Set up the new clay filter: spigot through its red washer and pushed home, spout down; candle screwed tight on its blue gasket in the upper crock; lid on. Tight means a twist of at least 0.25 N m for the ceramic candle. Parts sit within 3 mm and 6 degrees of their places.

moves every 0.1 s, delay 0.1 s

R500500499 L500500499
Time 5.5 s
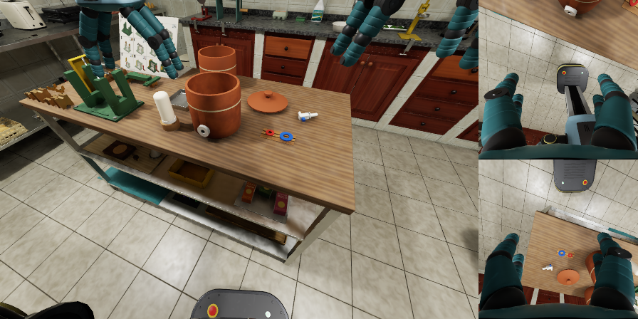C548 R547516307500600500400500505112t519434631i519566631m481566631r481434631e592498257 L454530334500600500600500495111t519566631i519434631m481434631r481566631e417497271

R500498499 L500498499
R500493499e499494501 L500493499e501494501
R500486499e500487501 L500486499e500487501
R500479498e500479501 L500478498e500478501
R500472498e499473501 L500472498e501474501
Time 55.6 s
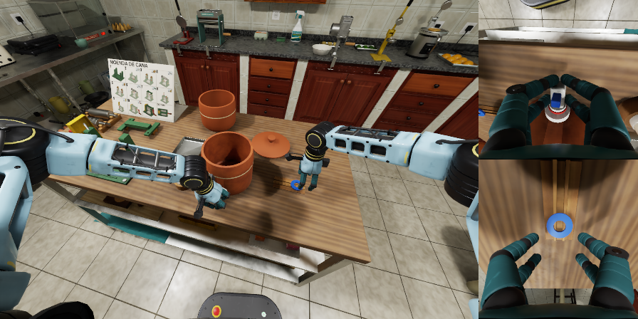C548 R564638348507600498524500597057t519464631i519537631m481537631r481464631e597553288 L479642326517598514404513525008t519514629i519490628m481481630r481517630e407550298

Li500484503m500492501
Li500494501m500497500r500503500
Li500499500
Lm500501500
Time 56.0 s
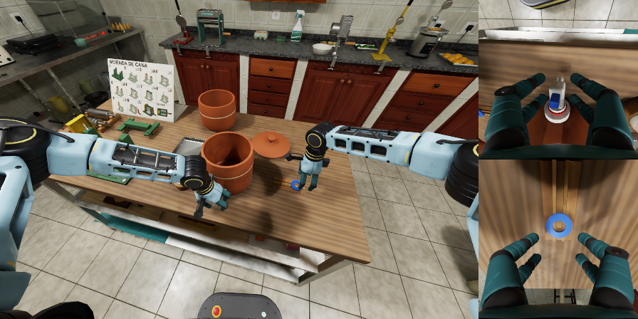C548 R564638347507600498524500597057t519464631i519537631m481537631r481464631e597553288 L479642326516598513404513525036t519525631i519473631m481474631r481526631e407550297

hold
hold
R500505500 L498490497
R500512501 L496479495t500506500i500495500m500494500r500506500
R500521501 L494465492500498500500t500516500i500485500m500484500r500516500
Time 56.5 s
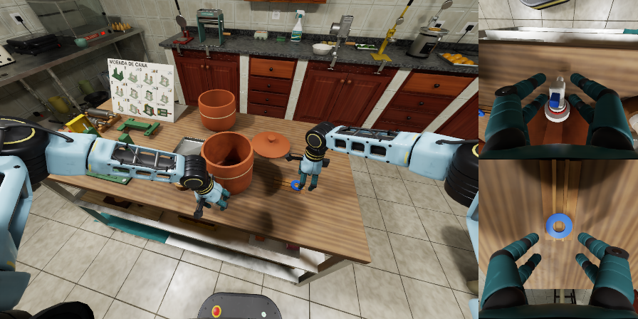C548 R564639347507600498524500597057t519464631i519537631m481537631r481464631e597553288 L479641325516598513404512525035t519525631i519474631m481475631r481525631e407549297

R500526501 L492458490499496499500
R500525501 L487463491498489499500
R500519500 L482472493496483499500
R500513500 L477480496495478499500e483491485
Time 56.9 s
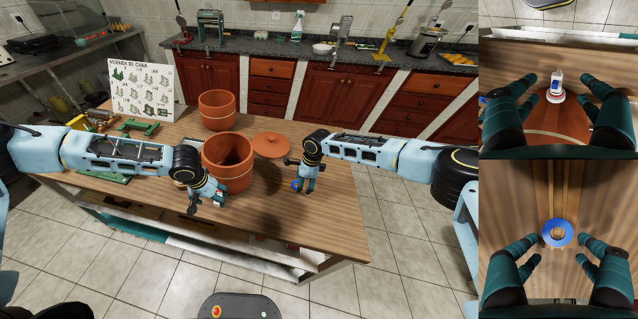C548 R564647348507600498524500597057t519464631i519537631m481537631r481464631e595557289 L476629323516598514403514518064t519541631i519461631m481460631r481540631e402544293

R500508499 L474483498495475499500
R500504499 L473484499495475499500
L473484500495474499500
L473485500494475500500
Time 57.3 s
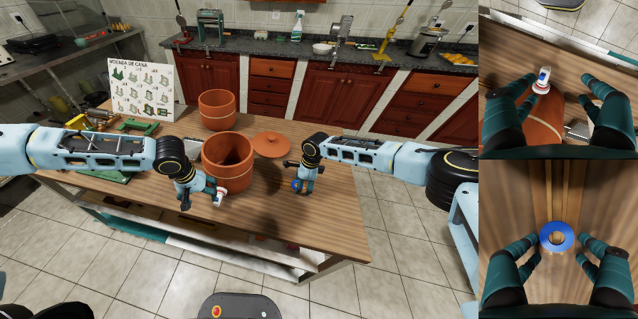C548 R564649348507600498524500597057t519464631i519537631m481537631r481464631e594559290 L468623322514598512402515491065t519541631i519460631m481459631r481541631e395541288

L473485500494474500500
L473485500495474500500
L473484501495474500500
Rt500499499i500499499 L473484500496475500500
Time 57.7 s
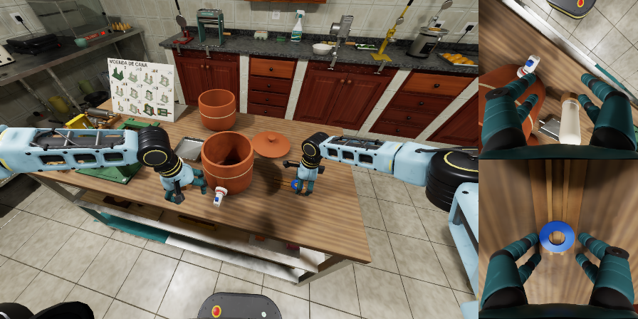C548 R564649348507600498524500597057t519464631i519537631m481537631r481464631e594559290 L459619323512599510408515463065t519541631i519460631m481459631r481541631e390541282

L473485501496475500500e489497484
L473485500496474500500
R500500499 L473485500496474500500
Rt500500501 L474485501496474500500
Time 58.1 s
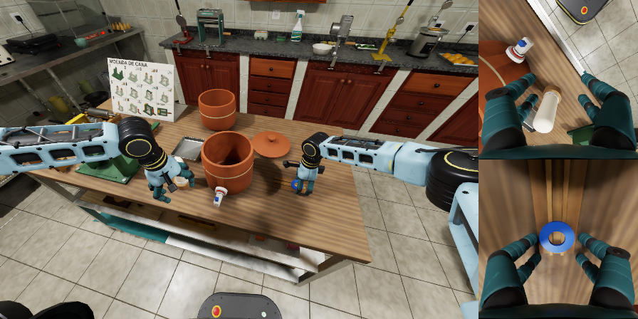C548 R564649348507600498524500597057t519463630i519536631m481537631r481464631e594559290 L450614323510599509423513438065t519541631i519460631m481459631r481541631e385540276

L476486503496474501500
L480487507496474501500
Ri500500501 L484489511496474501500
L488492516497474501500
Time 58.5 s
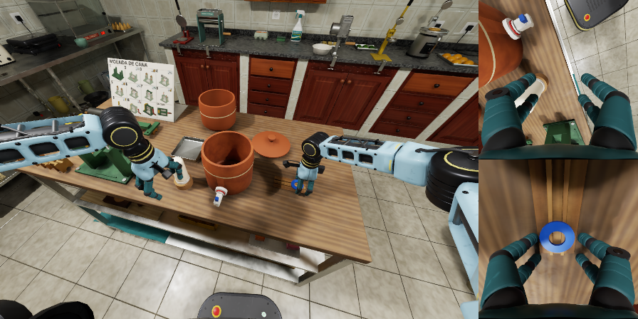C548 R564649348507600498524500597056t519463631i519536630m481537631r481464631e594559290 L443609325507600506444509418065t519541631i519460631m481459631r481541631e382541272

L493495520497475501500e510492513
L496497525498475501500
L500498528498474501500
L501498530498474501500
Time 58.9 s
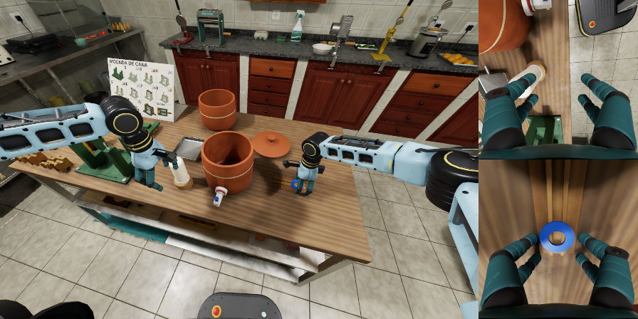C548 R564649348507600498524500597057t519463631i519536631m481537631r481464631e594559290 L440608332505600504469506405065t519541631i519460631m481459631r481541631e384539275

Ri500501500 L502499530498474501500
L502499530498474501500
L502499530498474502500
L502499531499475502500
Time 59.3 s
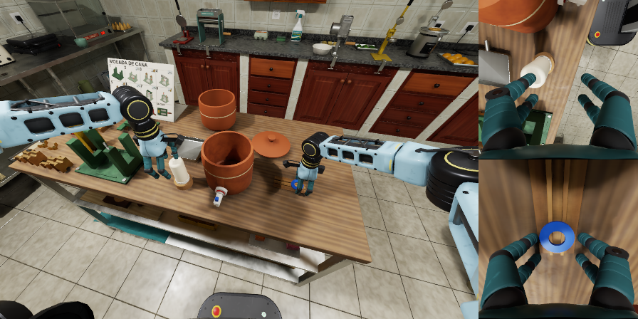C548 R564649348507600498524500597057t519463631i519536631m481537631r481464631e594559290 L440608342503600502498502400065t519541631i519460631m481459631r481541631e390537282

Rt500501500 L502499530499475501500e524496522
Rt500501499 L502499525499478501500
Ri500501499 L502499520499483501500
L501499512500489501500
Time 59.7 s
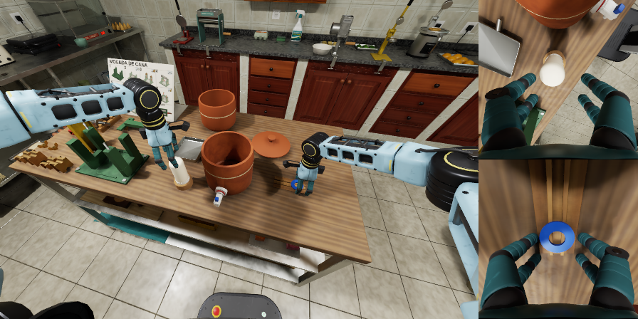C548 R564649348507600498523500597056t519464631i519536631m481537631r481464631e594559290 L441608351501600500524500403065t519541631i519460631m481459631r481541631e397537288

hold
Rt500499501i500501500
hold
Ri500500501
hold
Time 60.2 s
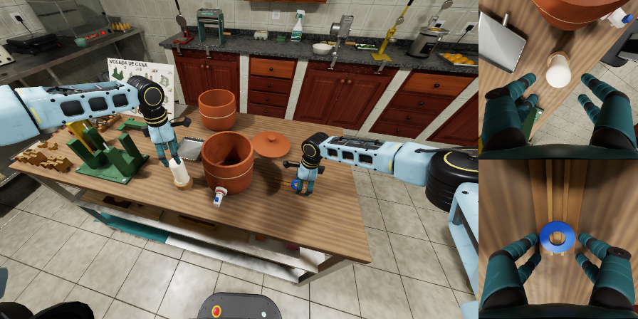C548 R564649348507600498524500597057t519464631i519537631m481537631r481464631e594559289 L441608353500600500531500405065t519541631i519460631m481459631r481541631e400536290

hold
R500501499
R500502499i500499500
Rt500499500
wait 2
R501500498t500499500
R501499498t500504500i500495500m500495500r500505500
R501498499t500505500
Rm500495500r500505500
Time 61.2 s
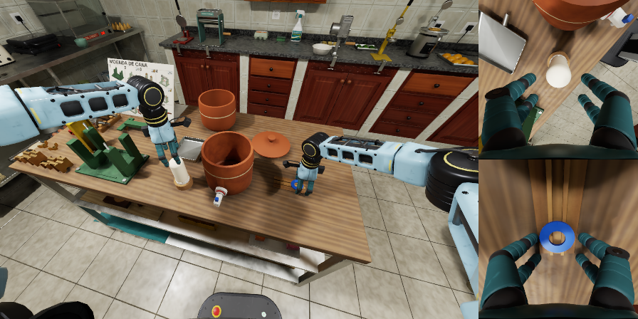C548 R564649348507600498524500597056t519464631i519536631m481536631r481464631e594559289 L441608353500600500531500405065t519541631i519460631m481459631r481541631e400536290

Rt500501500i500498500m500498500r500502500
R500499499t500505499i500492499m500492499r500508499
Rt500507499i500489498m500490498r500510498
R500498499t500507499m500490498r500510498 L500502499
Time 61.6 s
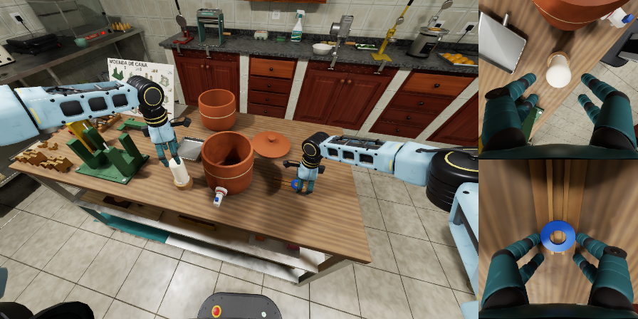C548 R564649348507600498524500597048t519468631i519532631m481531631r481469631e594559289 L441608353500600500531500405065t519541631i519460631m481459631r481541631e400536290

R500493499t500506499m500494499 L501511499
R500486499t500505499i500494499m500499500r500501500 L501521499
R500473499t500501500i500499500m500506501r500494501e505484497 L501528499
R500464498 L501532499500499500500
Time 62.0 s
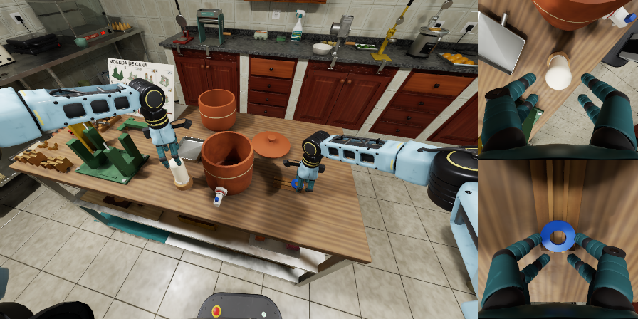C548 R564647348507600499524500597044t519470631i519530631m481522629r481478629e595558289 L441610353500600500531500405065t519541631i519460631m481459631r481541631e400538291

R500470498 L501530499
R500482498m500503501 L501526498
L501517499
L500509499
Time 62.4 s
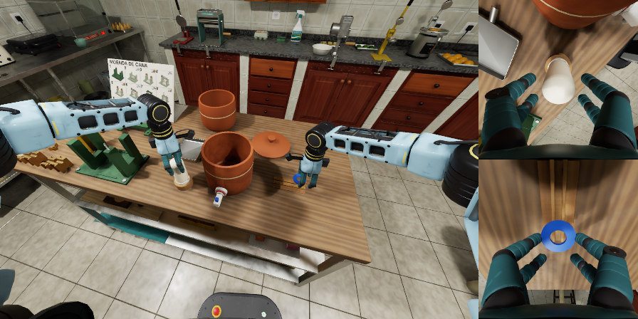C548 R564639348507600499523500597046t519469631i519531631m481528630r481473630e597553288 L442621353500600500532500405065t519541631i519460631m481459631r481541631e401542292

hold
hold
hold
hold
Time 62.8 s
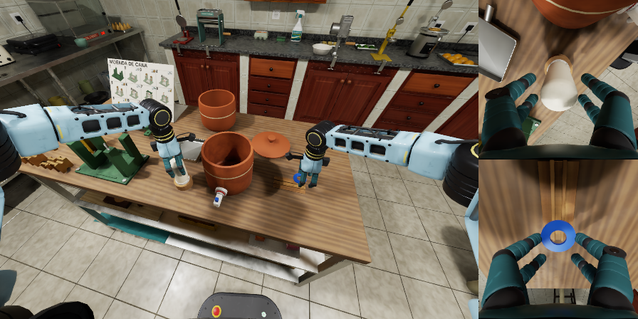C548 R564638348507600498524500597046t519469631i519531631m481529631r481472630e597553288 L441623353500600500532500405065t519541631i519460631m481459631r481541631e401543293

L500499498t500495500i500505500m500505500r500495500
hold
Lm500505500r500495500
Lt500495500i500505500m500505500r500495500
Lt500495500i500505500m500505500r500495500
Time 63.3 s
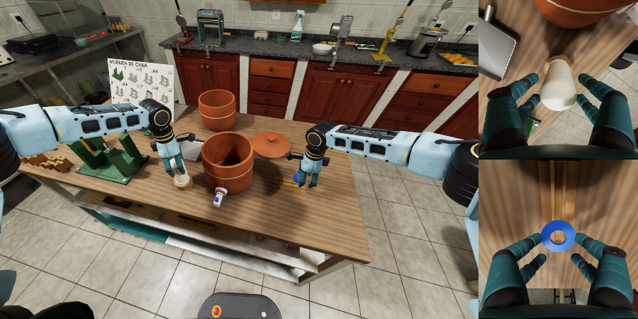C548 R564638348507600498524500597046t519469631i519531631m481529631r481472630e597553288 L441623353500600500532500405056t519536631i519464631m481464631r481536631e401543292

L500499499t500495500i500505500m500505500r500495500
Lt500495500i500505500m500505500r500495500
Lt500495500i500505500m500505500r500495500
Lt500495500i500505500m500505500r500495500
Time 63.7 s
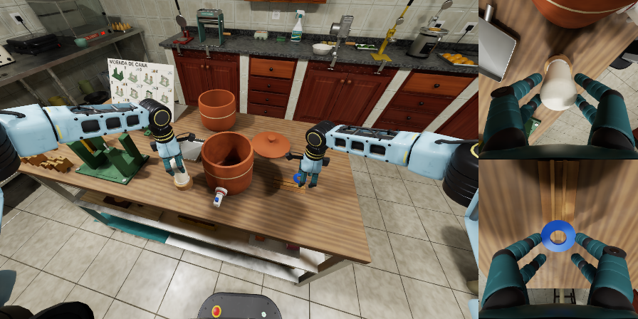C548 R564638348507600498524500597046t519469631i519531631m481529631r481472630e597553288 L441623353500600500532500405045t519530631i519469631m481469631r481531631e401543292

Lt500495500i500506500m500505500r500495500
Lt500494500i500506500m500505500r500495500
Lt500500499i500501500m500505500r500495500
Lt500498499i500503499m500501499r500499499
R500499499 Lt500488496i500519494m500517495r500483495
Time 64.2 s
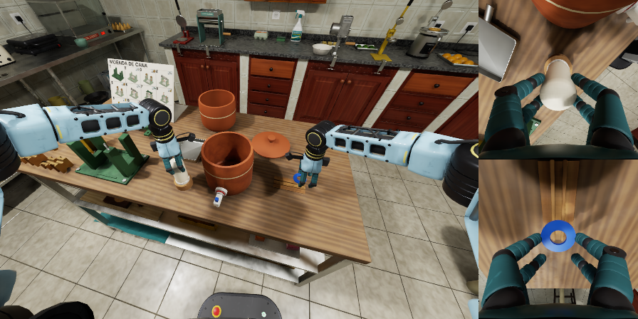C548 R564638348507600498524500597046t519469631i519531631m481529631r481472630e597553288 L441623353500600500532500405038t519527631i519473632m481474631r481526631e401543293

Lt500478493i500531487m500529488r500471488
Lt500478492i500532486m500530487r500469487
Li500531487r500471488
Lt499480493m500529488
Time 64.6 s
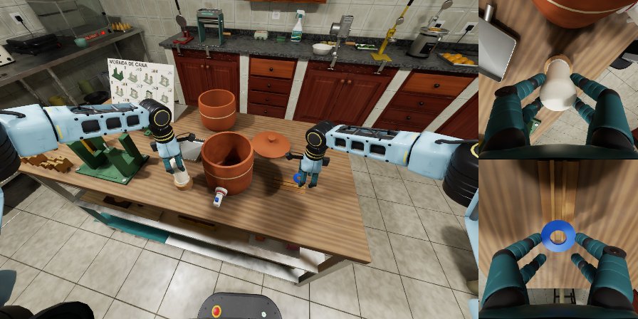C548 R564638348507600498524500597046t519469631i519531631m481529631r481472630e597553288 L441623353500600500532500405033t520524630i519475631m481476630r481523630e401543292

Li500531487
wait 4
L500498498
hold
hold
hold
R493492498500499500500 L501495499
R485484496500497500500 L501491499
R472472495500494500500 L500480499
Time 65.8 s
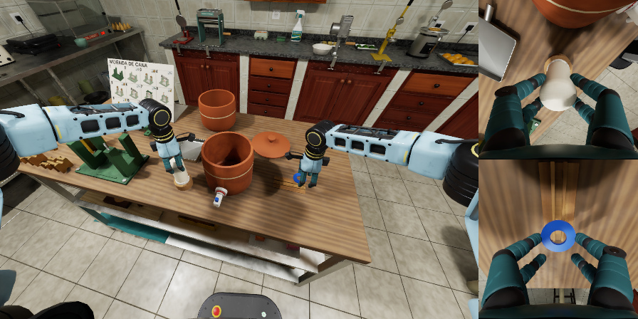C548 R563637348507600498523500597046t519469631i519531631m481529631r481472630e597553288 L441623353500600500532500405033t519524630i519475631m481476631r481523630e401543292

R463463493500491500500 L500468498500501500500
R456457492500490500500 L501454497500504500500t499479492i500533485m500531486r500470486e500481495
R454455491500489500500e483480508 L504446496500507500500t499476491i500537482m500535483r500466484
R453454491500489500500e479478509 L514445488500510500500t499474489i500540479m500538480r500463480
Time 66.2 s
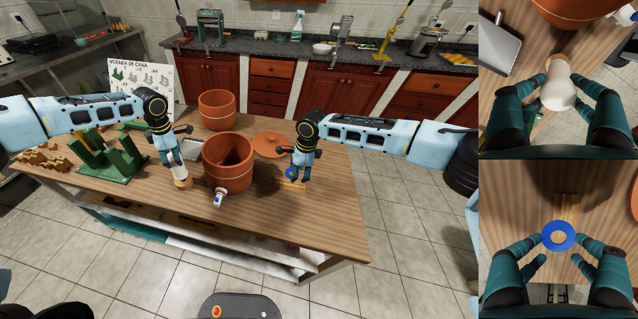C548 R552626346507600499514500599046t519469631i519531631m481529631r481472630e595548289 L442612353500600500529500404033t519524630i519475631m481476630r481523630e400539291

R454454491500489500500e477478509 L525448480500513500500t499473488i500542477m500540478r500462479
R454454491500489500500e475480509 L534453472500515500500
R454455491500489500500e474481508 L539456469499516500500
R453454491499489501500e471482508 L541458467499516500500
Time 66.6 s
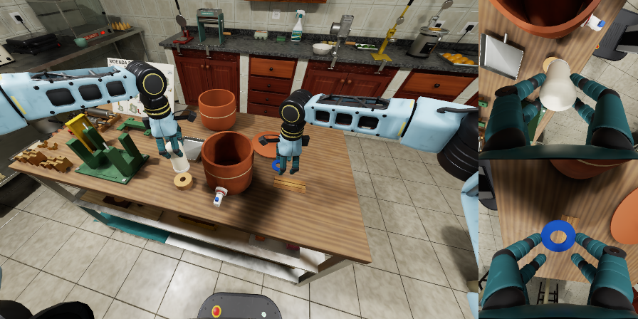C548 R537611344507600501502499600046t519469631i519531631m481529631r481472630e588541292 L449596347500600501516501401032t519524630i519475631m481476630r481523630e400532288

R454455491499489501500 L542458467499515500500
R461461493500490500500 L543458466500515500500
R469469494500492500500 L542459467500515500500
R481481495 L537465471500513500500
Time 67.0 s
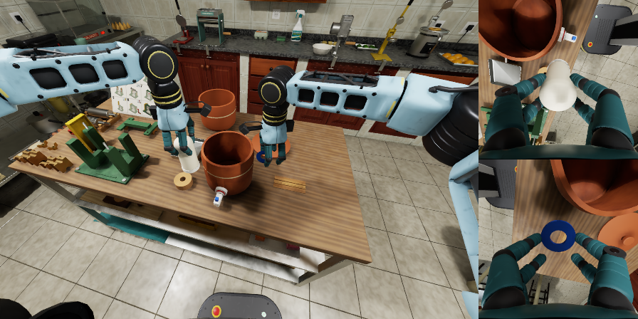C548 R523597342507600501490500600046t519469631i519531631m481529631r481472630e580535294 L462583337500600501499501400032t519524630i519475631m481476630r481523630e403526288

L530472477499511500500
L519482485
R500499499
R500499499
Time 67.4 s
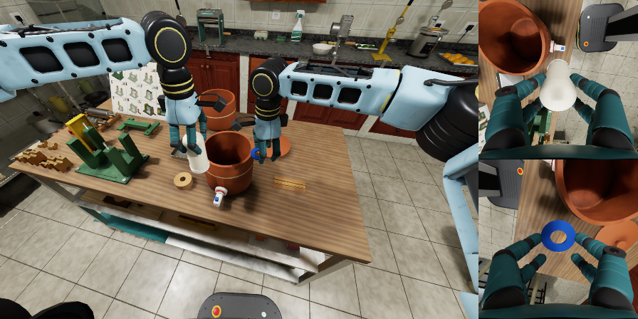C548 R519594342507600501487500599046t519469631i519531631m481529631r481472630e576533295 L471574331500600500488500401032t519524630i519475631m481476630r481523630e407521288

hold
hold
hold
hold
hold
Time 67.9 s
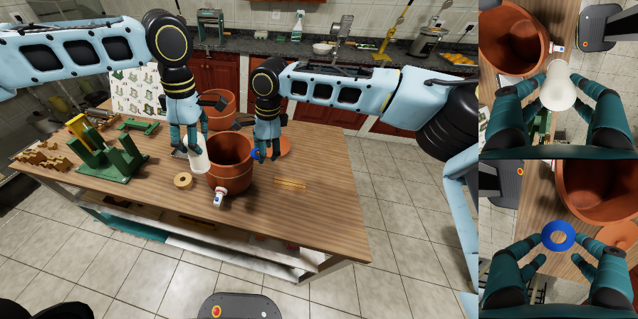C548 R519594342507600501487500599046t519469631i519531631m481529631r481472630e576533294 L471574330500600500487500401032t519524630i519475631m481476630r481523630e407521288

L501499499
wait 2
L501499498 B499499501
B496495505
L501499498 B492489510
B488482515
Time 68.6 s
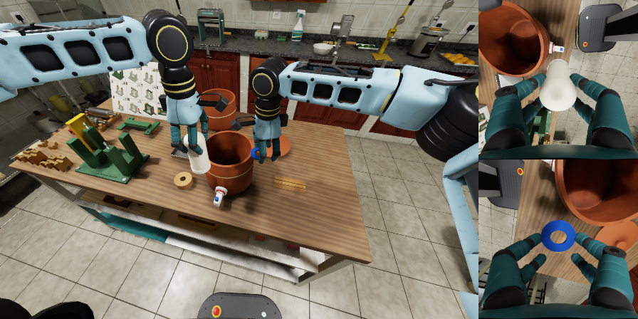C548 R519594341507600501487500599046t519469631i519531631m481529631r481472630e577533294 L472574330500600499487500401032t519524630i519475631m481476630r481523630e408521288

B484476519
B480470524
B476465529
B473460533
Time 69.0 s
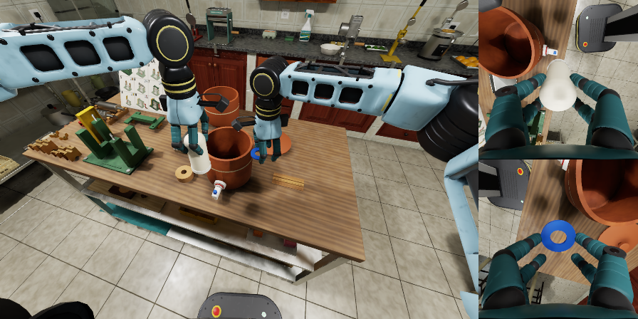C548 R519594341507600501487500599046t519469631i519531631m481529631r481472630e577533294 L472574330500600500487500401032t519524630i519475631m481476630r481523630e408521288

B470455537
B468451541
B465448544
B463445546
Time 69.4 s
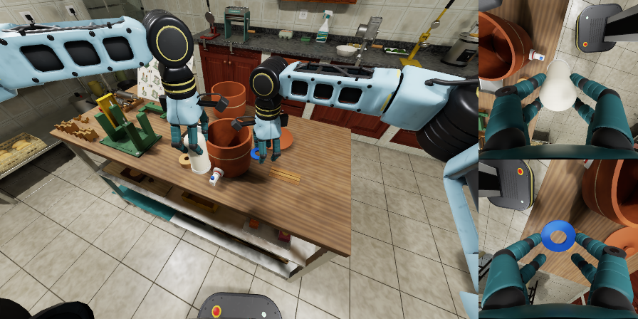C548 R519594341507600501487500599046t519469631i519531631m481529631r481472630e577533294 L472574330500600500487500401032t519524630i519475631m481476630r481523630e408521288

B462442548
B461439549
Lt499474490i501542477m501540478r501462479 B460438550
B460438551
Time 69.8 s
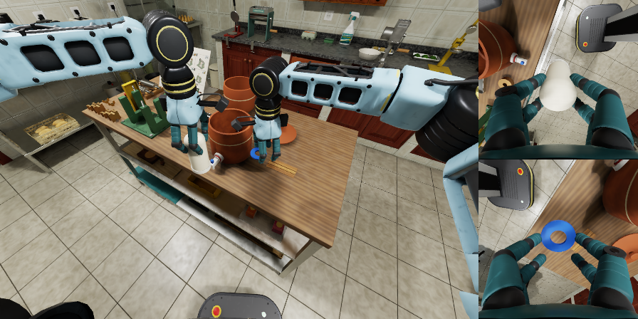C548 R519594342507600501487500599046t519469631i519531631m481529631r481472630e577533295 L472574330501600500487500401032t519524630i519475631m481476630r481523630e408521289

B460438551
B460438550
B461440549
B463442548
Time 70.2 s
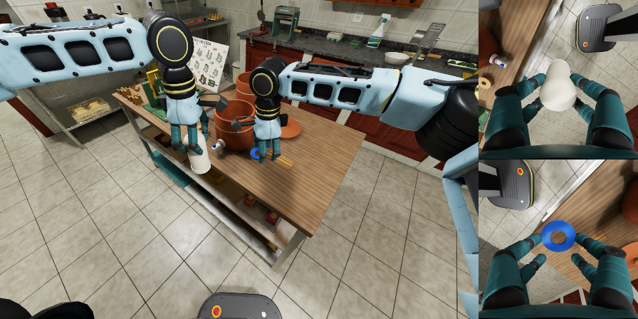C548 R519594342507600501487500599046t519469631i519531631m481529631r481472630e576533295 L472574330500600500487500401032t519524630i519475631m481477630r481523630e407521289

B464445546
B466448543
B468452539
B471456536
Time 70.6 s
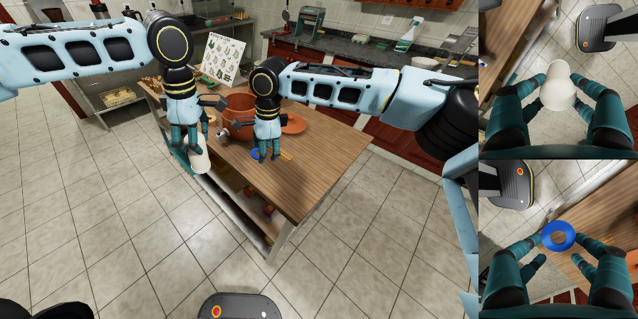C548 R519594342507600501487500599046t519469631i519531631m481529631r481472630e576533295 L472574331500600500487500401032t519524630i519475631m481477630r481523630e407521289

B474461532
B478467528
B481472524
B485478519
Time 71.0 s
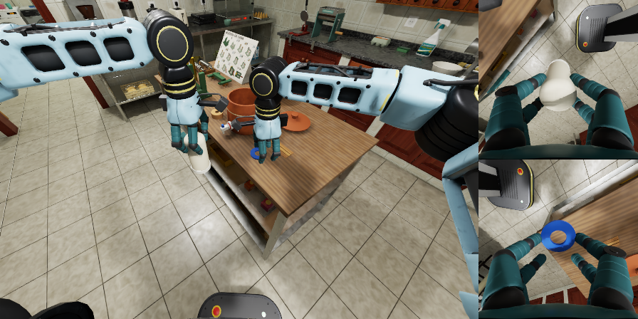C548 R519594342507600501487500599046t519469631i519531631m481529631r481472630e575533295 L471574331500600500487500401032t519524630i519475631m481477630r481523630e407521289

B488484514
B493490508
B497495504
B500497501
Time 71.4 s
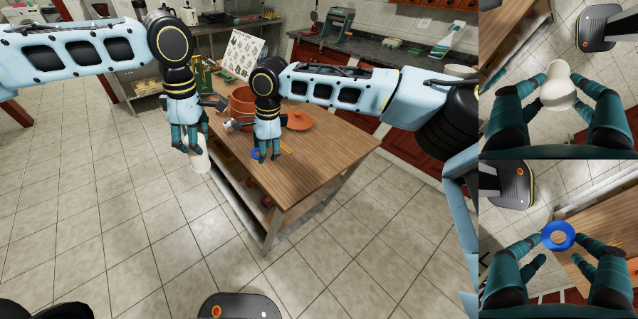C548 R519594342507600501487500599046t519469631i519531631m481529631r481472630e576533295 L471574331500600500487500401032t519524630i519475631m481477630r481523630e407521289

B500496501
B501492503
B501488505
B501484506
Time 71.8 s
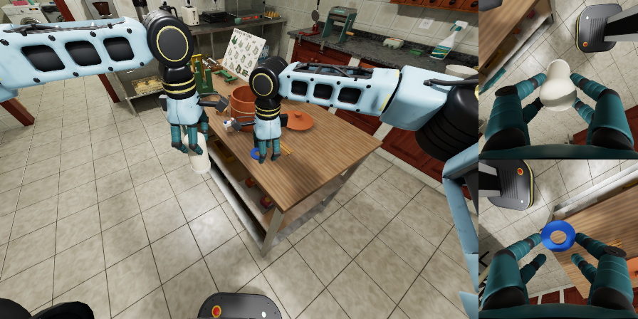C548 R519594342507600501487500599046t519469631i519531631m481529631r481472630e577533294 L472575330501600500487500401032t519524630i519475631m481477630r481523630e408521288

B502481507
B502477508
B502474509
B503470511
